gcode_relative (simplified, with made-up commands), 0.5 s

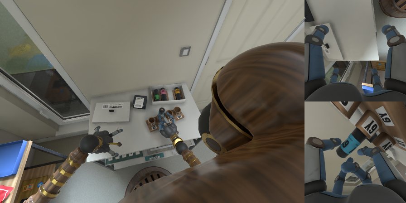R 432 -366 142, 99 -12 -8, 12 99 6, 24, tips 0 -69 179, 23 0 179, 0 -26 114, -23 0 179. L 477 49 202, 30 -15 -94, -95 -7 -30, 195, tips 0 110 179, 110 0 179, 0 -110 179, -110 0 179. Base. Camera 92 -42 1051, 46 -33 -83, -58 -81 0

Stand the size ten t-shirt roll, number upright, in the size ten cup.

T1 G91 G1 X-19.4 Y-39.0 Z36.4 A5.2 B18.4 C-4.5 S23.7
T2 G91 G1 X-0.2 Y0.0 Z0.1
